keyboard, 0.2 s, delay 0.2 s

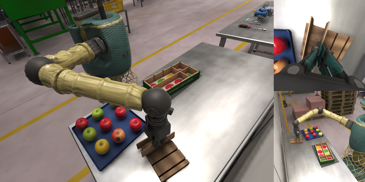R 14 530 273, 0 100 0, 47 0 -88, 2. Camera 599, -9 67 74, 99 14 0

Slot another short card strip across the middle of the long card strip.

> d8 r23 w27 q7 x2
